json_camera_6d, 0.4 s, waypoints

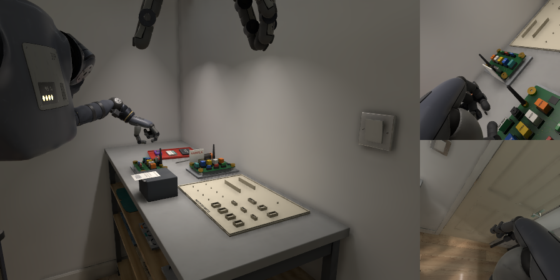R -9 -104 288, 0 98 21, 100 -2 6, 96, tips 15 -12 123, 21 106 124, 4 106 125, -13 107 122, -28 104 102. L -272 16 1279, 20 95 23, -98 22 -5, 9, tips 18 -30 106, 18 -64 108, 6 -43 74, -10 -40 66, -22 -39 60. Base. Camera 414, 0 -98 -21
{"right": {"position": [-0.009, -0.104, 0.288], "rotation": [-0.064, -0.214, 0.975, 0.998, -0.017, 0.062], "gripper": 0.096, "thumb": [0.015, -0.012, 0.123], "index": [0.021, 0.106, 0.124], "middle": [0.004, 0.106, 0.125], "ring": [-0.013, 0.107, 0.122], "little": [-0.028, 0.104, 0.102]}, "left": {"position": [-0.272, 0.016, 1.279], "rotation": [0.098, 0.213, -0.972, -0.975, 0.216, -0.051], "gripper": 0.009, "thumb": [0.018, -0.030, 0.106], "index": [0.018, -0.064, 0.108], "middle": [0.006, -0.043, 0.074], "ring": [-0.010, -0.040, 0.066], "little": [-0.022, -0.039, 0.060]}, "base": [0.000, 0.000, 0.000]}

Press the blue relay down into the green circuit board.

{"right": {"position": [-0.010, -0.104, 0.288], "rotation": [-0.064, -0.215, 0.975, 0.998, -0.017, 0.062], "gripper": 0.096, "thumb": [0.015, -0.012, 0.123], "index": [0.021, 0.106, 0.124], "middle": [0.004, 0.106, 0.125], "ring": [-0.013, 0.107, 0.122], "little": [-0.028, 0.104, 0.102]}, "left": {"position": [-0.288, 0.039, 1.295], "rotation": [0.431, 0.190, -0.882, -0.870, 0.345, -0.351], "gripper": 0.009, "thumb": [0.018, -0.029, 0.106], "index": [0.017, -0.065, 0.108], "middle": [0.006, -0.043, 0.075], "ring": [-0.010, -0.041, 0.066], "little": [-0.021, -0.039, 0.060]}, "base": [0.000, 0.000, -0.001]}
